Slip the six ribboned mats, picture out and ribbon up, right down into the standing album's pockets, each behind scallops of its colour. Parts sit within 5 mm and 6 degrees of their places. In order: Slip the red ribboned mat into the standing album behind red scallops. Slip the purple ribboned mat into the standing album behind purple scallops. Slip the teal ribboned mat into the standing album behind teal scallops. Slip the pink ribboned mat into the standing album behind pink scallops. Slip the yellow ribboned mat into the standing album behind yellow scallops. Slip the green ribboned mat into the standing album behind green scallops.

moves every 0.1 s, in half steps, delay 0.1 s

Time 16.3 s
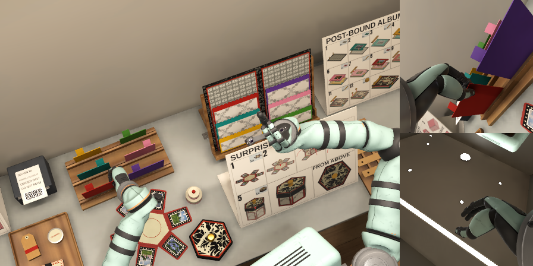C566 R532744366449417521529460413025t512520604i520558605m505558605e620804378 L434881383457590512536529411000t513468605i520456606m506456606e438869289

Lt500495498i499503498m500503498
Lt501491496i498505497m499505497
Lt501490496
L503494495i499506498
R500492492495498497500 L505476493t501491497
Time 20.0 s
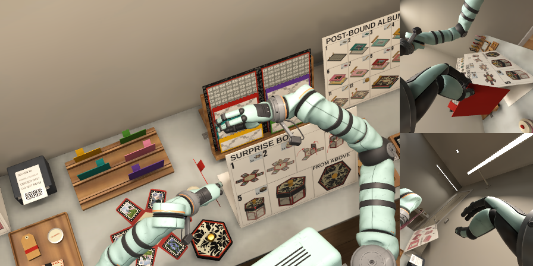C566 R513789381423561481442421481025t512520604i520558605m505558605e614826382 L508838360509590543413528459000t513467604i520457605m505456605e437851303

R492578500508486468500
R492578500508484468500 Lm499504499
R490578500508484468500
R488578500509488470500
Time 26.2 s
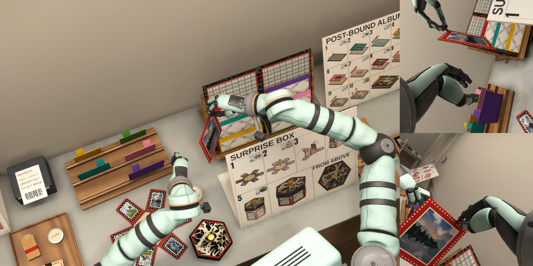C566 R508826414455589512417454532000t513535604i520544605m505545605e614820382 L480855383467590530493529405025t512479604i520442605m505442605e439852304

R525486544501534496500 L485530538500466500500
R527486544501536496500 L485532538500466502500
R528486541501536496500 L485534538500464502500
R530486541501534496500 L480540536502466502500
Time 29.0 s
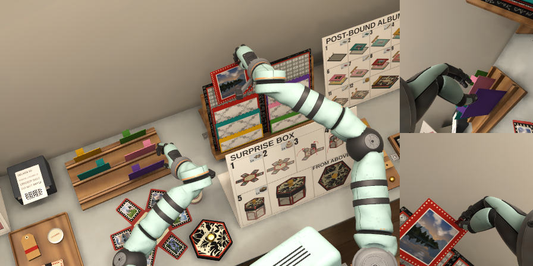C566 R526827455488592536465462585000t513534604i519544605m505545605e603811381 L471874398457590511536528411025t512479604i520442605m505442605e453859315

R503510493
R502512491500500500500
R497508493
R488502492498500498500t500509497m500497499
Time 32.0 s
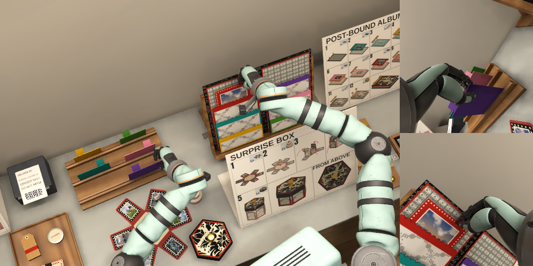C566 R530848450485595527470470590000t512535604i519544605m505545605e611819382 L467881398457590512537529412014t513475604i520448605m505449606e451861313

Lt500496500i500505500m500506500
Lt500496500i500505500m500506500
Lt500496501i500506500
Rt502508497i499494497m500496498 Lt500496500m500501499
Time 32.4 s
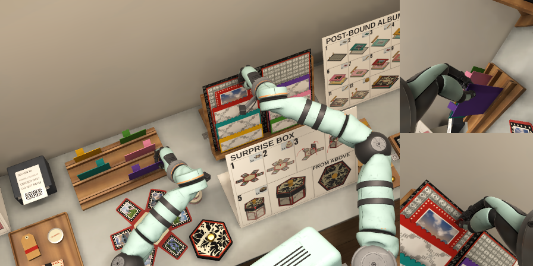C566 R530848450485595527470470590000t512535604i519544605m505545605e611819382 L467881398457590512537529412003t513470604i521455606m505456606e451861313

Lt500495500i499502499
Li499503499m500502499
Lt500495498i498505498m500505498
Lt501491497i498506498m499507498
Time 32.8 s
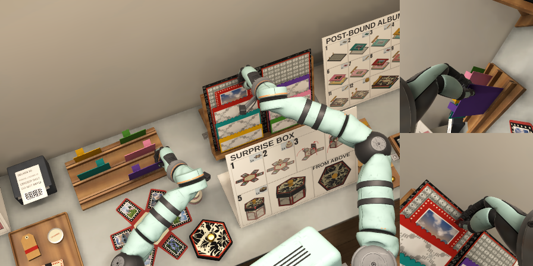C566 R530848450485595527470470590000t513535604i520544605m505545605e611819382 L468881398457590512537529412000t513468605i520457606m506456606e451861313

Lt501489495i498507497m499507497
Rt501506498i499495499m500497499 L501494496m499506497
Rt500502499i500498499m500499499 L503476493
R501496494t500499500i500501500m500501500 L506454489
Rt500499500m500501500 L509440484500502500500i498505498e496480509
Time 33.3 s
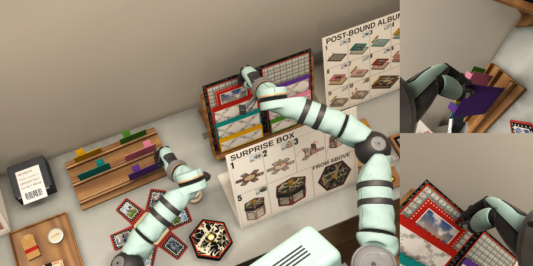C566 R530848450485595527470470590000t512534604i521544605m505546605e611819382 L468878398457590512537529412000t512468604i520458605m505458605e451860313

R503494493t500498500i500502500m500502500 L511434482500506502500
R502482491t500497500i500502500m500502500 L518440476500516500500
R503466485t500494500i500506499m500506499 L527452468498528500500
R501456473500492500500t500489500i500512499m500512499 L530462466498534500500
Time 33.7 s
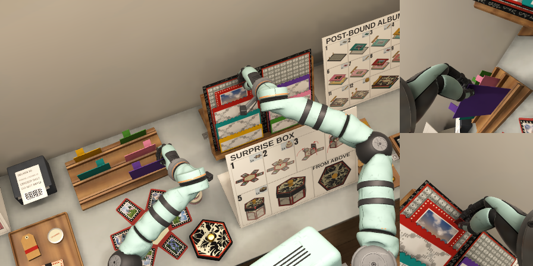C566 R531847449485595527470469590003t512532604i521547605m505548605e612819382 L470867394458590515531529410000t512468604i520458605m505458605e449857313

R499452462502482502500i499511500m500510500 L532470465500534500500
R494464456503474504500i499507501m500506501 L532476467500536500500
R489476453503468504500m500501501 L531476468500536500500
R487482454503466504500t500498500 L529476470500536500500
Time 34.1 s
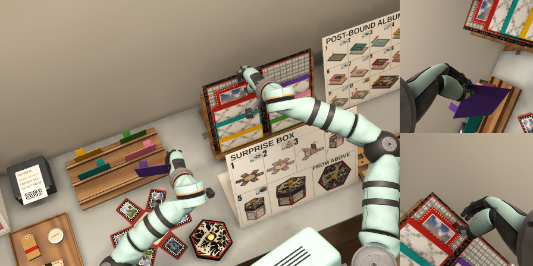C566 R530838442480594526460468586023t512522604i520558605m505559605e616815381 L478860388463589525506529405000t512467604i520458605m505458605e444855309

R487484454501466504500 L531476470500536498500
R487484452501466506500 L531476468498534498500
R485482452503464506500 L531474468498536500500
R487482452503464504500 L531474470500536500500
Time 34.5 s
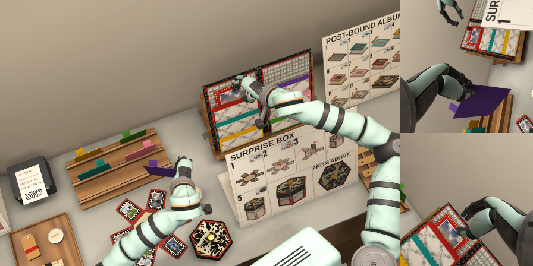C566 R526835431471593522440465572025t512521604i520559606m505559606e622816380 L484855381471589534481529406000t512467604i520458605m505458605e439853304

R487482452501464504500e510502498 L531476470500536498500
R485484452501466506500e508502499 L529476470500536498500e484488483
R485482452503466506500 L531476470500536498500
R487482454503464504500 L531474470500536500500
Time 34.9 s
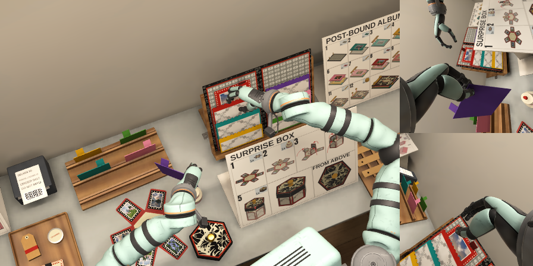C566 R523831420462591515423460551025t512521604i520559606m505558606e626816379 L492849375482589541453529417000t512467604i520458605m505458605e434849300

R487484454501464504500 L531476470500536500500
R485482454503466506500 L529474470500536498500
R485484454503466506500 L529476470500536498500
R485484452503464504500 L529476472500536500500
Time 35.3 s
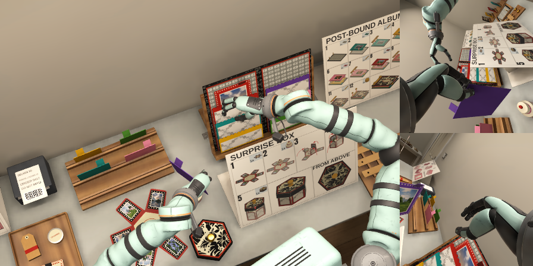C566 R519828410457590507414457528025t512521604i520559606m505558606e625819380 L499844368494589544432529432000t512467604i520458605m505458605e433847298

R485482452501464504500 L529476472500536500500
R487482454501466504500 L529476472498534498500
R485482452503466504500 L528476474498532498500e506500511
R485484452503466504500 L523480479500526500500
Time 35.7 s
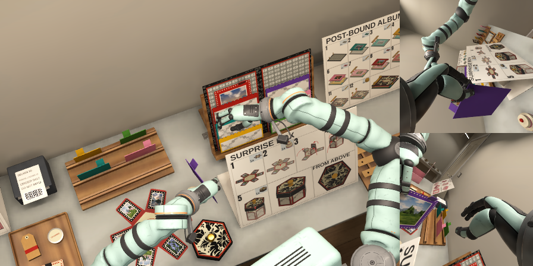C566 R516825401454589497411454507025t512521604i520559606m505558606e622822381 L505840363504590544418529450000t512467604i520458605m505458605e433845299

R485484454503466504500 L515488485500518500500
R485484452503464506500 L508492490
R483488452503466506500
R481494453503468504500
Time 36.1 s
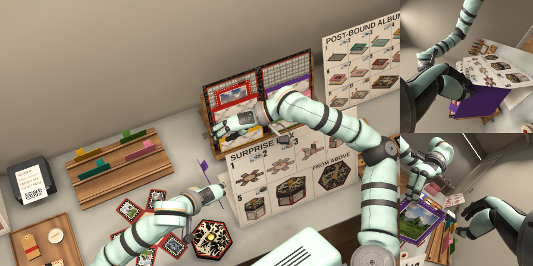C566 R513822390453588487414452482025t512521604i520559606m505558606e616825382 L509838360510590543412529462000t512467604i520458605m505458605e433845300

R479500455500470502500
R481510465500480502500
R484516479500490502500
R492510489
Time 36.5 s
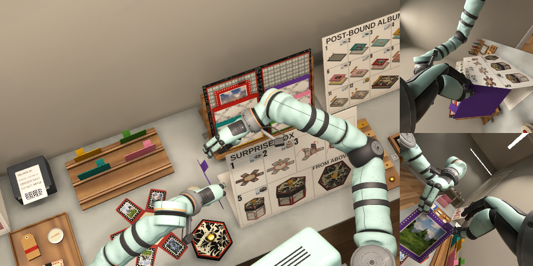C566 R508823380455587479421450463025t512521604i520559606m505558606e607829383 L509838360511590543412529461000t512467604i520458605m505458605e433845300

R499500494500498500500
hold
R502498498
hold
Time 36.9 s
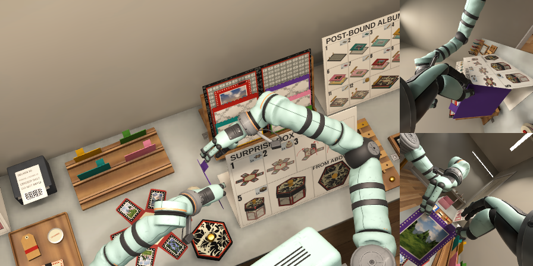C566 R507824380455587478422450462025t512521604i520559606m505558606e607829383 L509838360511590543412529461000t512467604i520458605m505458605e433845300

Lt500489496
R502496500
Li499504498
hold
R502498498
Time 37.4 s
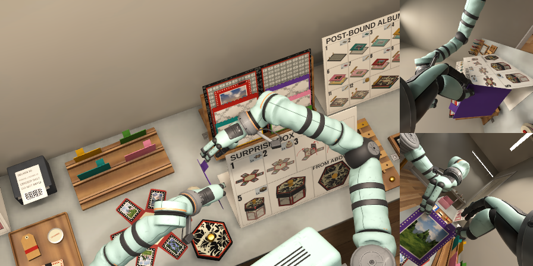C566 R507824380455587478422450462025t512521604i520559606m505558606e607829383 L509838360511590543412529461000t512467604i520458605m505458605e433845300

hold
hold
R497510494498500498500t500504501i500494500m500494500
R491522494494498499500
R486528492492498500500t500505500i500494499m500494499
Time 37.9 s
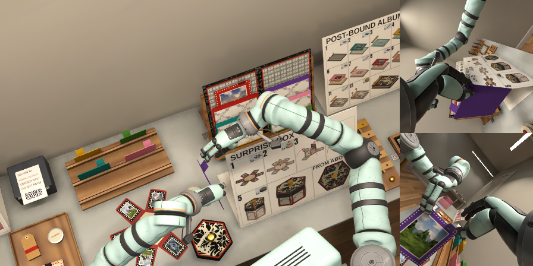C566 R507825380456587477422450462024t512521604i520558606m505557606e606830383 L509838360511590543412529461000t512467604i520457605m505458605e433845300

R486530490494500499500t500506500i500493500m500494500
R488526490t500506500m500495500e492512500
R490518492498500500500t500505500i500495500m500495500
R497508494t500506500i500493500m500494500
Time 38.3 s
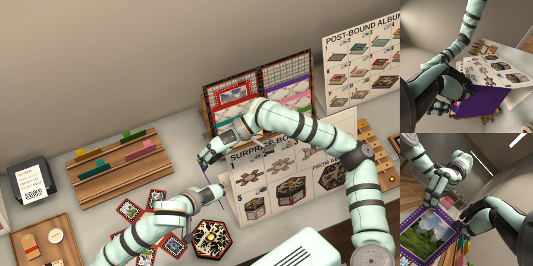C566 R503833378456586473422449464008t512528605i520549606m505549606e604834383 L509838360511590543412529461000t512467604i520458605m505458605e433845300

Rt500506500i500494500m500495500
Rt500506500m500495500
Rt500503499i500496499m500498499
Rt501507497i499495498m500497498
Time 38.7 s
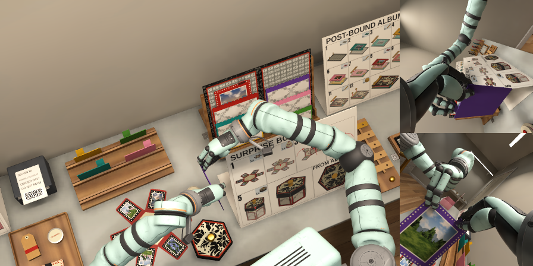C566 R503834378456586472422449464000t512533605i520544606m506544606e604834383 L509838360511590543412529461000t512467604i520458605m505458605e433845300

Rt501511495i498494497m499496497
Rt501512495
Ri498493498m499495498
hold
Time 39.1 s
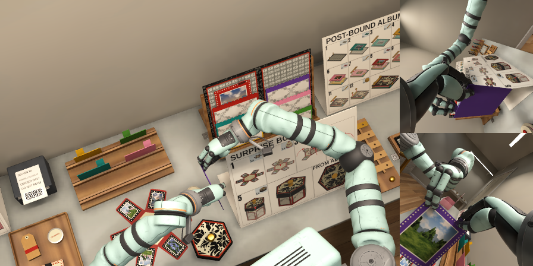C566 R503834378456586472422449464000t512534604i520543605m505544605e604834383 L509838360511590543412529461000t512467604i520458605m505458605e433845300

hold
Lt501492498i500503500m500505498
L502496498t500497499i500501500m500502499
L502494498t500501500i500500499m500499500
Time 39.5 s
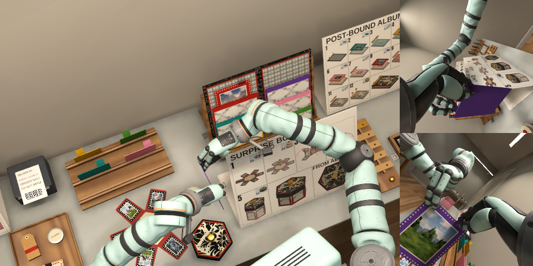C566 R503834378456586472422449464000t512533604i520543606m505543605e604834383 L509838360511590543412529461000t512467604i521457606m505457606e433845300

L501492496t500501500i500499500
L498480490t500502500i500498500m500498500
L494466481t500502500i500497500m500497500
L484454470t500505500i499493500m500493500
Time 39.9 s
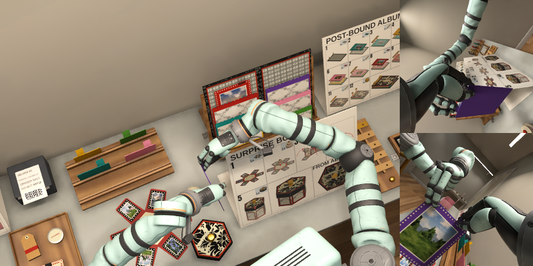C566 R503834378456586472422449465000t512533604i520543606m505543605e604834383 L508836359511590543412529461001t512469604i521456606m505456606e433844300

L471450463t500511500i500487500m500487500
R515498505 L442466462499496496500t501509500e471492444
R525496516502502500500 L417490471497490494500t501505500i500492500e469518424
R516476532502512498500 L411514492496480491500
